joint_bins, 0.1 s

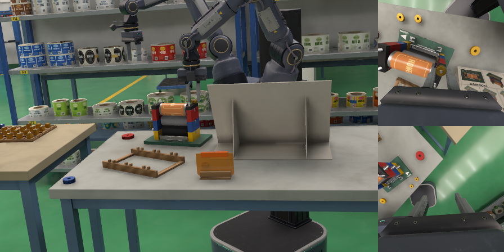R joints 33 13 24 90 -26 76 -4, 427 -374 322, 0 0 -100, 0 -100 0, 70. L joints -14 41 20 104 -39 54 -78, 414 23 177, 1 1 -100, -69 73 0, 26. Torso joints 595. Base. Camera 1567 1494 565, -58 -77 -26, -78 62 -8

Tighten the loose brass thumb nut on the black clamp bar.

128 128 128 128 128 128 128 163 129 128 130 128 127 129 122 0 128 128 128 128
